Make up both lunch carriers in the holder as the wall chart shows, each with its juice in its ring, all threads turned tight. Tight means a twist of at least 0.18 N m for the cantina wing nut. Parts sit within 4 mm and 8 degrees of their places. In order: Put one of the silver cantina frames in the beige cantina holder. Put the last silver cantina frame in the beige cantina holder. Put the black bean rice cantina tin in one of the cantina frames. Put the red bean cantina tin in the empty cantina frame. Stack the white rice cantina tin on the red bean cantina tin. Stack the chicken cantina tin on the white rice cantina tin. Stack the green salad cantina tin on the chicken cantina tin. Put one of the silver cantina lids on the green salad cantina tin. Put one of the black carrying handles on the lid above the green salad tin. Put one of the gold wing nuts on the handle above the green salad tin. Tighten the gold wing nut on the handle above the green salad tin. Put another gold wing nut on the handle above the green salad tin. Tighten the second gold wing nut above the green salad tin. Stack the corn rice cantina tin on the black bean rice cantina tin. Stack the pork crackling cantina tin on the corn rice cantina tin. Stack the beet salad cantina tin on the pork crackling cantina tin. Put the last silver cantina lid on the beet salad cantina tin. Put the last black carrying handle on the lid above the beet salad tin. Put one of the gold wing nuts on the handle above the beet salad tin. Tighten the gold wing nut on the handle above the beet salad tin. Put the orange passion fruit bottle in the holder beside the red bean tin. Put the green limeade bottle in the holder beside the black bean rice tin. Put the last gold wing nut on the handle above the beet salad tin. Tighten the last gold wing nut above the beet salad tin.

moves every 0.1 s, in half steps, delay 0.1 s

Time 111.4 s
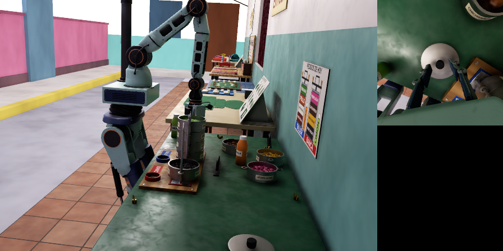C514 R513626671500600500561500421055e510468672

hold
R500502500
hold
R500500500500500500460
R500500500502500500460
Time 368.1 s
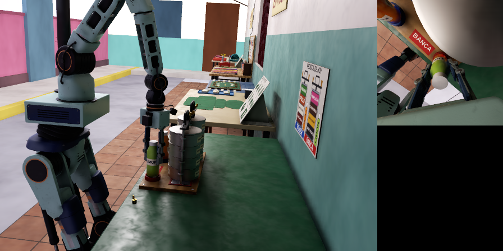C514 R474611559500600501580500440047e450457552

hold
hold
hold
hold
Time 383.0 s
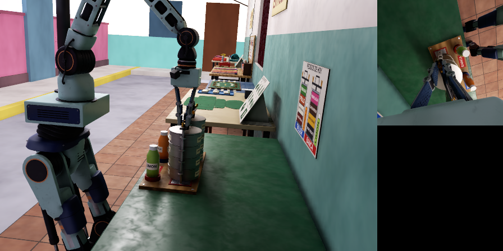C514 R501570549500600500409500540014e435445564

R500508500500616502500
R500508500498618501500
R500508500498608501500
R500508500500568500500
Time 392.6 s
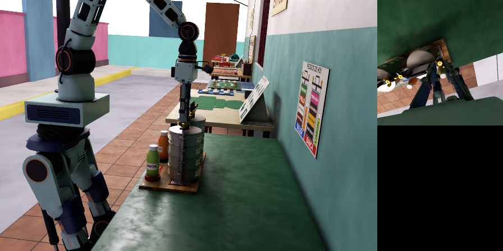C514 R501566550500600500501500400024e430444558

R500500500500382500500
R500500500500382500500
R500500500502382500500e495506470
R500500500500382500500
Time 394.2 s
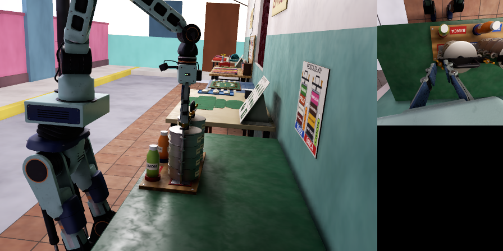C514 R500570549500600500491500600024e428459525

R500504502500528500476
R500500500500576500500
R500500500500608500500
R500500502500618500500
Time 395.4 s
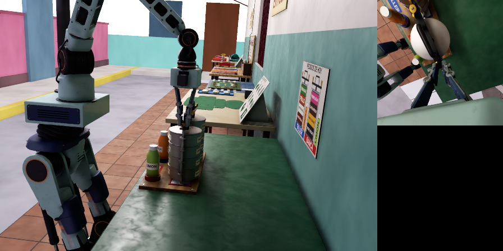C514 R501571549501600500582500442013e431447549

R500500500500618502500
R500500500500618502500
R500500500500618502500
R500500500500620502500
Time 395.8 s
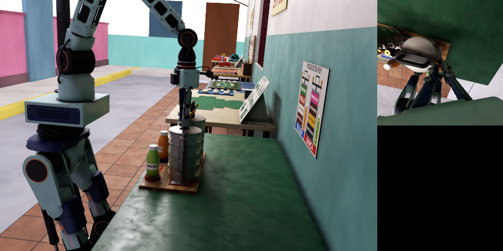C514 R501571549501600500517500402013e432446555

R500500500500618502500
R498500500500618502500e507498514
R498500500500620502500
R498500500500620502500
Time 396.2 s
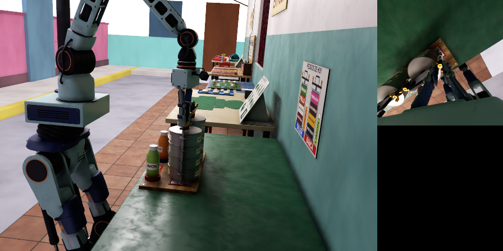C514 R501571549501600500434500425013e434445560

R500500500500620502500
R500500500500618502500
R498500500500618502500
R498500500500620502500
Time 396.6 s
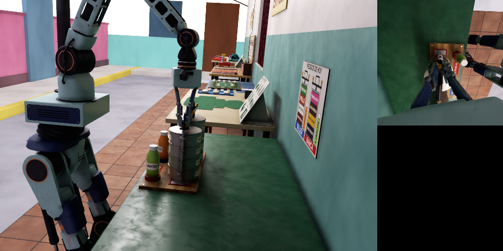C514 R501571550500600500400500505013e435445565

R498500500500618502500
R500500500500618502500
R500500500498618501500e503502515
R500500500498620501500
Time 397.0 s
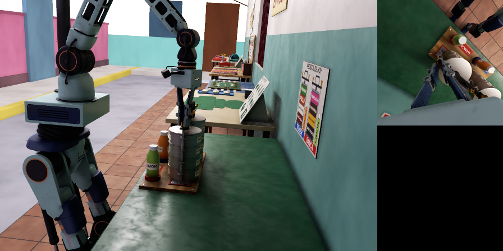C514 R501571550500600500441500581013e436445569

R499500498500592500500
R499500498500544500500
R500500498500512500500
hold
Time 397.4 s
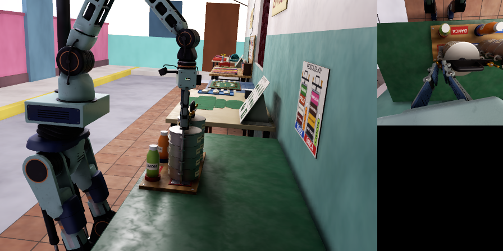C514 R501571550500600500491500600013e436445570

hold
R500500500500500500511
hold
hold
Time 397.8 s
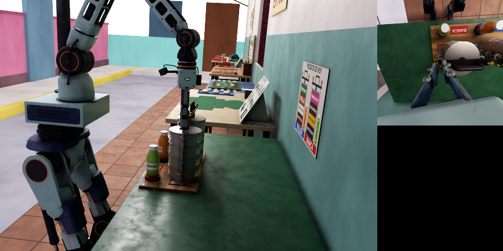C514 R501571549500600500491500600023e436445570

R500500500
R500490500500472500500
R500470500500426500500
R500468500500394500500
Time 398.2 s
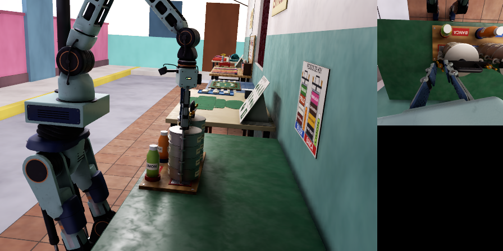C514 R501567549500600500456500590024e434444570

R500484500500382500500
R502496500500382500500
R500500500502382500500
R500500500502380500500
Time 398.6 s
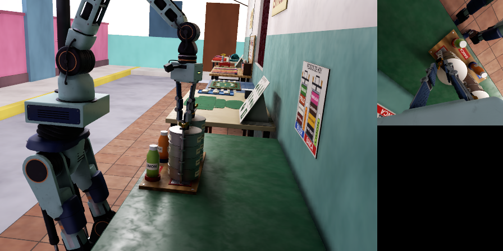C514 R501566550500600500406500533024e432444567

R500500500500380500500
R500500500500380498500
R500500500502382499500
R500500500502380500500e497502477
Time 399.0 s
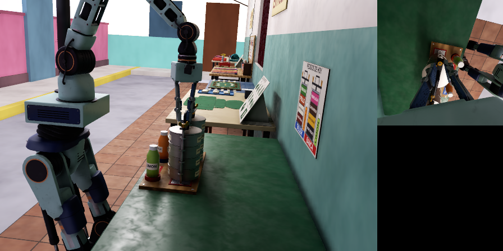C514 R501566549500600500415500447024e431444564

R500500500500380500500
R500500500500382500500
R500500502500382500500
R500500500500382500500
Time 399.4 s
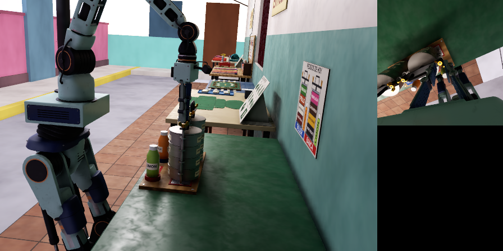C514 R501566549500600500489500401024e431444559

R500500500502382500500
R500500500502382500500
R500500500500382498500e494504472
R500500500500380498500
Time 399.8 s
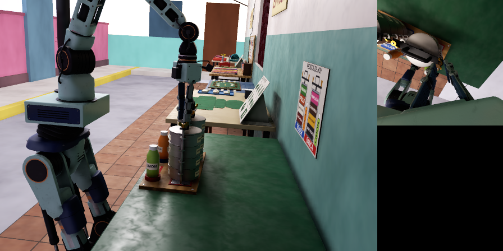C514 R501566550500600500571500429024e430445554

R500500500500380500500
R502502500500380500500
R502500500500382498500
R500500500502380499500
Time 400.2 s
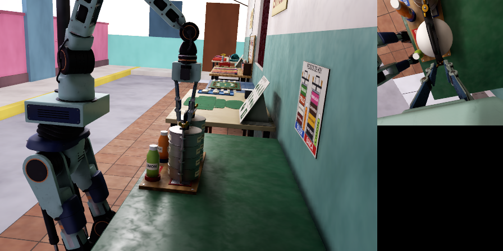C514 R501566549500600500599500512024e429446549

R498500500502382500500
R500500500500382500500
R500500500500380498500
R500500502500380498500e491520453
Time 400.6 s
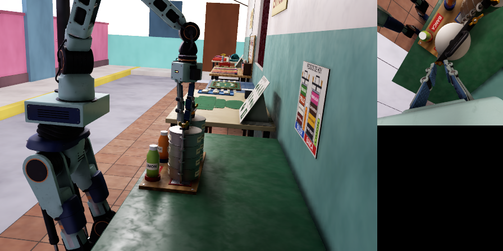C514 R500566549500600500542500591024e427449541

R500500500500382500500e492528440
R500510500500410500500e498540432
R500530500500458500500e506542440
R500534500e511530462
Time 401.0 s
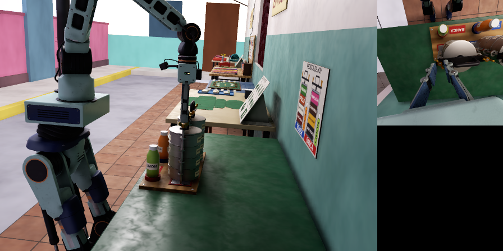C514 R500569549500600500492500600024e427457528

R501518502502500500500e506512485
R500504500500526500476e502494509
R500500500500574500500
R500500500500608500500
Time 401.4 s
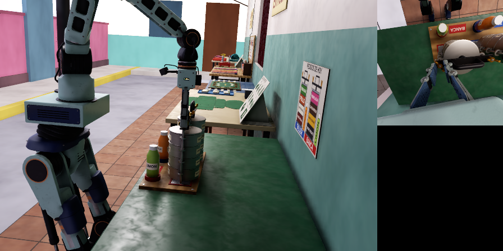C514 R501571549500600500517500599014e429456529

R500500502500618500500
R500500502500618502500
R500500502500618502500
R500500500500620502500
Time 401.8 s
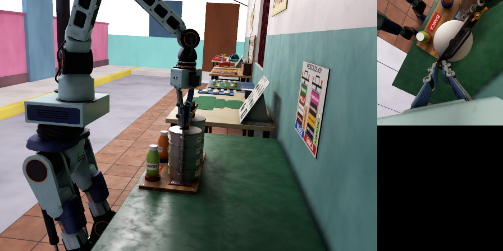C514 R501571549500600501592499539013e430451539

R500500500498620501500
R500500500498618501500
R500500500500618502500
R500500500500618502500e509494525
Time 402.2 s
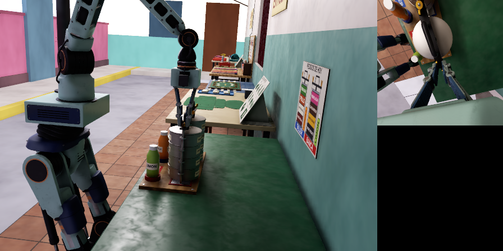C514 R501571549501600500593499462013e431447548

R500500500500618502500
R500500500500620502500
R500500500500618502500
R500500500500618502500
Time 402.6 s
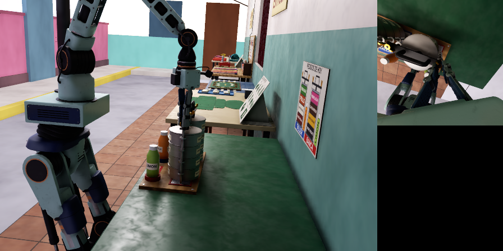C514 R501571549501600500528500404013e432446554

R500500500500618502500
R500500500500620502500
R500500500500620502500
R500500500500618502500
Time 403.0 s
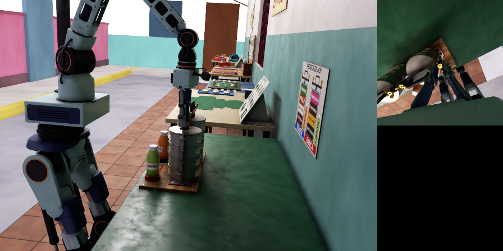C514 R501571550500600500434500425013e434445560

R498500500500618502500e503500513
R498500500500618500500
R498500500500620500500
R500500500500620502500
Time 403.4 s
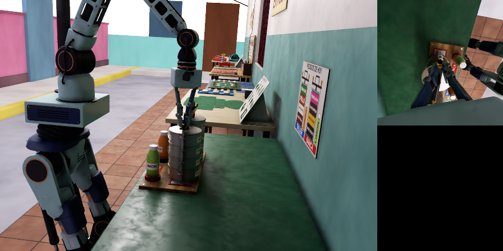C514 R501571550500600500400500494013e435445564

R500500500500618502500
R498500500500618502500
R498500500498618501500
R498500500498618501500
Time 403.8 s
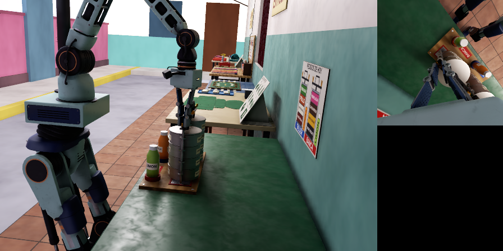C514 R501571550500600500441500581013e436445568

R500500498500618502500
R500500498500592502500
R499500498500546502500
hold
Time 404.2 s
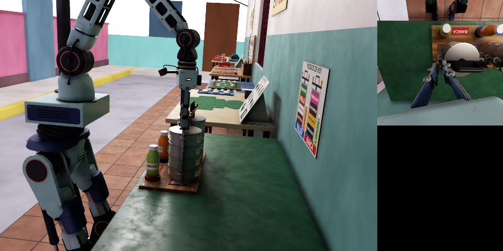C514 R501571550500600500491500600013e437445572

hold
R498500500500498500511
hold
hold
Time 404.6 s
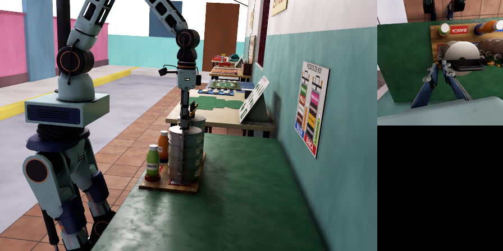C514 R500571549500600500491500600022e437445572

R502500500
R502496500500492502500
R500480500500450500500
R500466500500406500500
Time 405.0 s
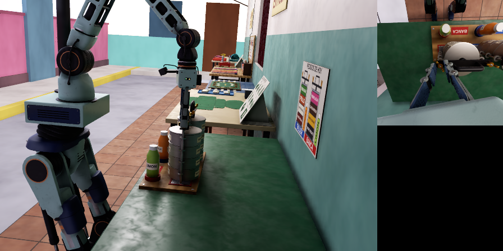C514 R501569550500600500475500597024e436445571

R500474500500386500500e480492479
R500492500500382500500
R502500499502382500500
R500500500502382500500
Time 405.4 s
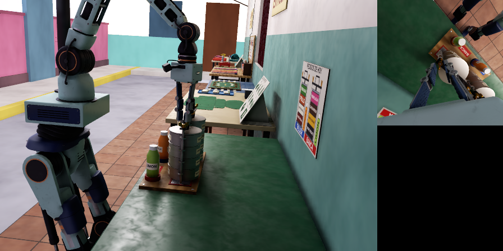C514 R501566549500600500410500543024e433444567

R500500500502380499500
R500500500502382499500
R500500500500382500500
R500500500500382500500
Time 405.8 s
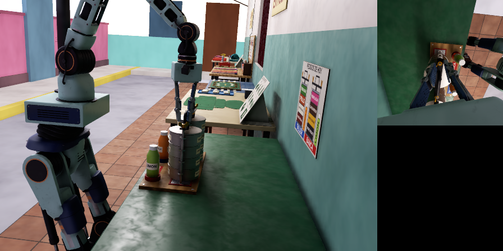C514 R501566549500600500410500456024e432444564

R500500500500382500500
R500500500500382498500
R500500502502382500500
R500504500502390500500
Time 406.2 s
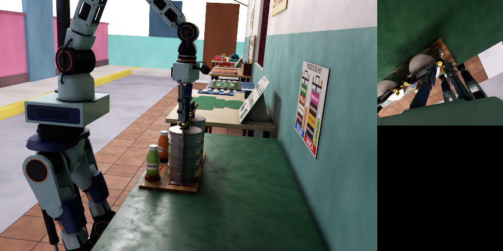C514 R501566550500600500489500401024e431444560

R500522500500432500500
R500536500500476500500
R500526502
R500510500500508500476
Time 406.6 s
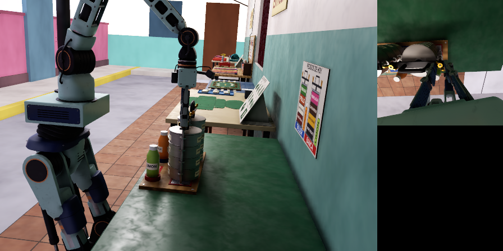C514 R501571550500600500509500400024e434446558

R500500500500546500500
R500500500500586500500
R500500500498606500500e501498515
R500500500498608500500
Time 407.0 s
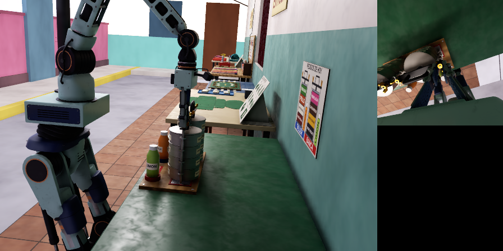C514 R501571550500600500448500415013e434445560

R500500500500608500500
R500500498500608502500
R500500498500608502500
R500498498500608502500
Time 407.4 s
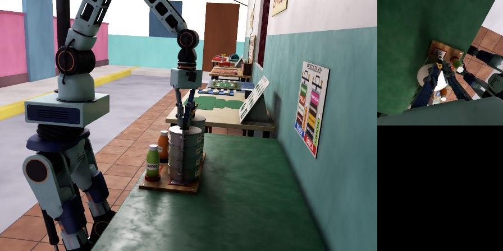C514 R501571550500600501405500470013e435445564

R499498498498608501500
R499498498498606501500
R499498498498594501500
R499498498498582501500
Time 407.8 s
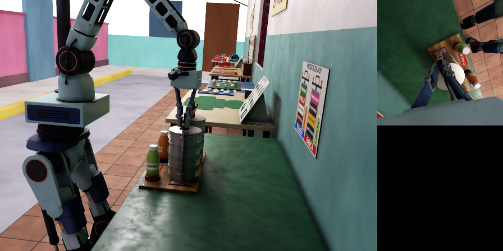C514 R501571550500600501411500545013e436445568

R499498498498576500500
R499498498498570500500
R499498498500544502500
R500498498500518502500
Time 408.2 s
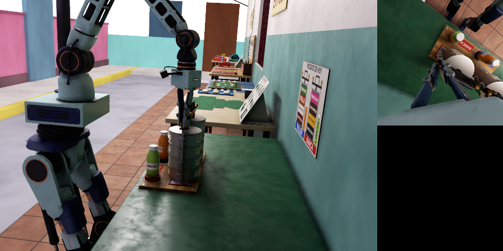C514 R501571550500600500440500580013e437445571

hold
hold
R500498498500502500511
hold
